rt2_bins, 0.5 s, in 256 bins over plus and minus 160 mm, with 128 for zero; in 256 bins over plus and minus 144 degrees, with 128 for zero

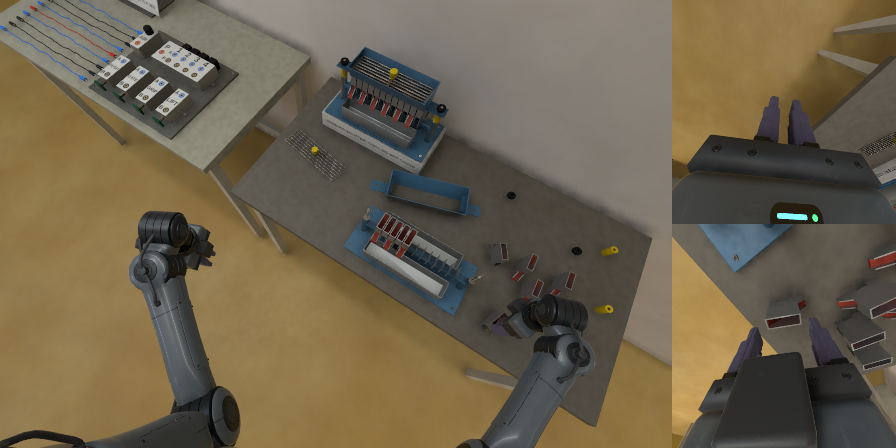R 343 -436 111, 0 0 -100, 71 -71 0, 68. L 360 370 206, 0 0 -100, 100 0 0, 17. Base. Camera 215 9 966, 36 6 -93, 16 -99 0

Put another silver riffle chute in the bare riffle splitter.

0 128 128 117 128 128 128 71 128 128 128 128 128 128 209 128 128 128
